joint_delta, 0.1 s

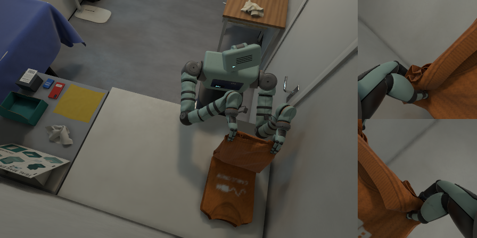R joints 92 17 -34 114 63 -150 113, 542 23 342, 65 2 -76, 76 2 65, 4, tips 12 25 106, 18 40 105, 3 41 107. L joints 71 15 20 126 63 -135 50, 570 227 343, 64 -9 -76, -76 10 -65, 3, tips 14 -27 106, 18 -42 105, 7 -42 106. Torso joints 156. Base. Camera 920 -181 1315, -41 -6 -91, -17 99 1

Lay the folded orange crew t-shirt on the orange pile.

R494517487501486536488496t504531488i497482491m502489493 L482502493497478539479497t503470487i498518492m497511494 B500500500
